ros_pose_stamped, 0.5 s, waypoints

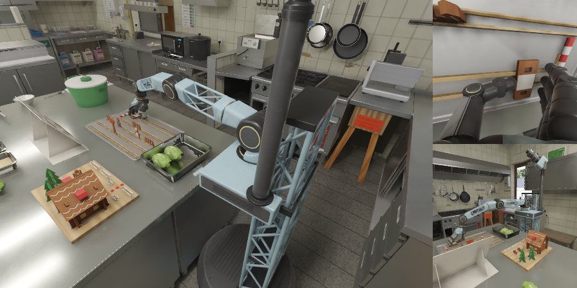R 1066 -160 10, 27 -1 -96, 96 -4 27, 55, tips 0 10 160, 30 90 177, 0 89 178, -30 90 177. Base. Camera -221 695 794, 47 -68 -57, -81 -59 3
pose: {position: {x: 1.0660, y: -0.1601, z: 0.0097}, orientation: {x: 0.716, y: 0.685, z: 0.094, w: 0.099}}
gripper: {position: 0.0548}
thumb: {thumb_x: 0.0000, thumb_y: 0.0104, thumb_z: 0.1602}
index: {index_x: 0.0303, index_y: 0.0896, index_z: 0.1775}
middle: {middle_x: 0.0000, middle_y: 0.0886, middle_z: 0.1775}
ring: {ring_x: -0.0303, ring_y: 0.0899, ring_z: 0.1773}
base: {forward: 0.0000, left: 0.0000, turn_left: 0.000}

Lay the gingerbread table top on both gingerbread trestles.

pose: {position: {x: 1.0659, y: -0.1601, z: 0.0098}, orientation: {x: 0.716, y: 0.685, z: 0.094, w: 0.099}}
gripper: {position: 0.0428}
thumb: {thumb_x: 0.0000, thumb_y: 0.0101, thumb_z: 0.1604}
index: {index_x: 0.0303, index_y: 0.0771, index_z: 0.1786}
middle: {middle_x: 0.0000, middle_y: 0.0757, middle_z: 0.1789}
ring: {ring_x: -0.0303, ring_y: 0.0760, ring_z: 0.1787}
